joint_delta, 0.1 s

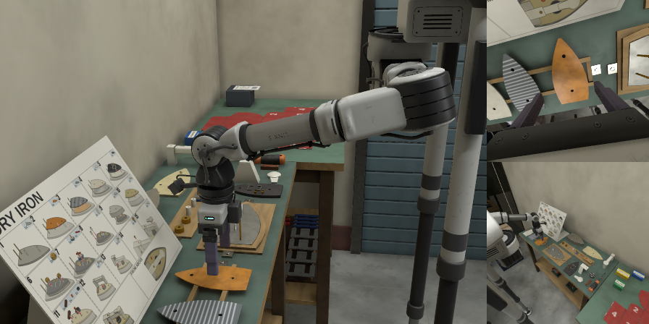R joints -96 99 105 110 87 73 -13, 583 316 868, 0 0 -100, 0 -100 0, 96. Torso joints 668. Base. Camera 361 1178 1399, 18 -92 -36, -98 -18 -3

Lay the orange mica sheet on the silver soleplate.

R508473522496532489490500 T501 B500500500
